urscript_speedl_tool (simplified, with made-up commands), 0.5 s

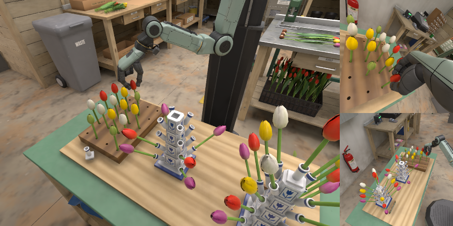R -179 461 740, 4 100 2, -96 4 -27, 21, tips 20 36 148, 31 77 150, 8 76 149, -14 49 74. Camera 1431, -1 66 76, 100 2 0

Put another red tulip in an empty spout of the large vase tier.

speedl(in_tool([0.000, 0.000, -0.023, 0.00, 0.00, 0.00]), a=5)
rq_move(242)
set_thumb([0.000, 0.000, 0.000])
set_index([0.000, 0.000, 0.000])
set_middle([0.000, 0.000, 0.000])
set_ring([0.000, 0.001, -0.002])
